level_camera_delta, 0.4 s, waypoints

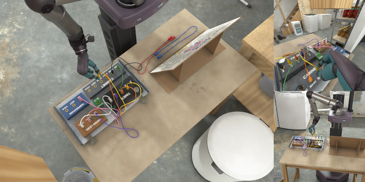R -247 1065 526, 55 81 -20, -33 0 -94, 1, tips 10 34 124, 16 56 127, 7 45 64, -10 43 57, -22 42 52. Base. Camera 1149, -5 92 38, 100 5 0

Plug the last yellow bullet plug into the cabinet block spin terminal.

R500514500500500501499t502511497i502488496m500500500r500500499l501500500 B500500500
